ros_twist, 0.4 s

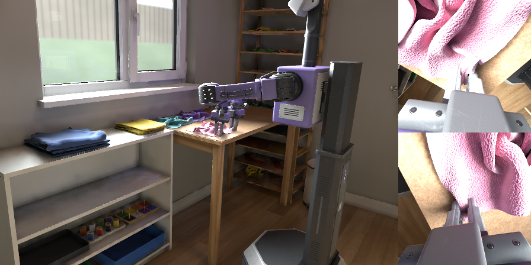R 480 -110 794, 9 0 -100, 100 -3 9, 16. L 475 55 795, 8 3 -100, -92 -38 -9, 16. Base. Camera -433 1481 1243, 57 -78 -25, -80 -59 3

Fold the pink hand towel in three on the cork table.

right_twist: {linear: {x: 0.015, y: 0.000, z: -0.002}, angular: {x: 0.00, y: 0.00, z: 0.00}}
right_gripper: {position: 0.006}
left_twist: {linear: {x: 0.013, y: 0.006, z: 0.001}, angular: {x: 0.00, y: 0.00, z: 0.00}}
left_gripper: {position: 0.006}
cmd_vel: {linear: {x: 0.000, y: 0.000}, angular: {z: 0.000}}
